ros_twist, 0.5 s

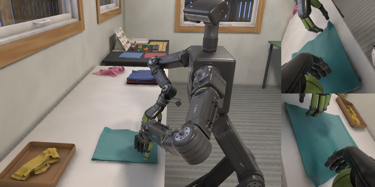R 270 -57 840, 5 -4 -100, 75 66 1, 46, tips 15 16 125, 21 77 125, 4 77 125, -12 77 122, -27 79 109. L 289 177 835, 13 2 -99, -20 98 0, 46, tips 15 -16 124, 21 -77 125, 4 -77 126, -13 -77 122, -28 -79 109. Base. Camera 188 1138 1534, 12 -92 -38, -99 -12 0

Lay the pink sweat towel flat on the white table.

right_twist: {linear: {x: 0.010, y: -0.048, z: 0.053}, angular: {x: 0.00, y: 0.00, z: 0.35}}
right_gripper: {position: 0.045}
right_thumb: {thumb_x: 0.000, thumb_y: 0.000, thumb_z: 0.000}
right_index: {index_x: 0.000, index_y: 0.000, index_z: 0.000}
right_middle: {middle_x: 0.000, middle_y: 0.000, middle_z: 0.000}
right_ring: {ring_x: 0.000, ring_y: 0.000, ring_z: 0.000}
right_little: {little_x: 0.000, little_y: 0.000, little_z: 0.000}
left_twist: {linear: {x: -0.014, y: 0.031, z: 0.060}, angular: {x: -0.01, y: 0.00, z: 0.02}}
left_gripper: {position: 0.046}
left_thumb: {thumb_x: 0.000, thumb_y: 0.000, thumb_z: 0.000}
left_index: {index_x: 0.000, index_y: 0.000, index_z: 0.000}
left_middle: {middle_x: 0.000, middle_y: 0.000, middle_z: 0.000}
left_ring: {ring_x: 0.000, ring_y: 0.000, ring_z: 0.000}
left_little: {little_x: 0.000, little_y: 0.000, little_z: 0.000}
cmd_vel: {linear: {x: 0.000, y: 0.000}, angular: {z: 0.000}}
